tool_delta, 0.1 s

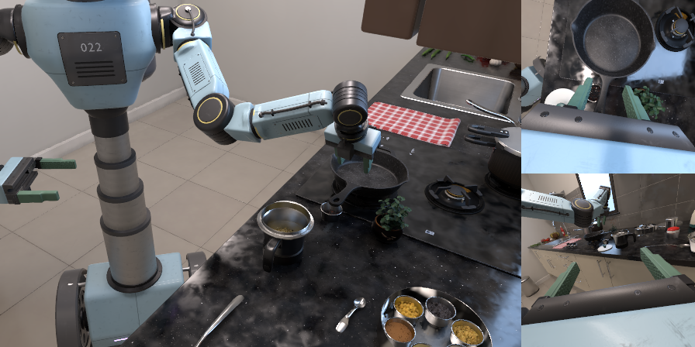R -406 519 762, 100 -1 7, 7 1 -100, 110. L 240 517 863, 25 88 40, 83 1 -56, 55. Camera 1539, 2 54 84, 100 -4 0

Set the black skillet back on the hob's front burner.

R500500500 L499501502
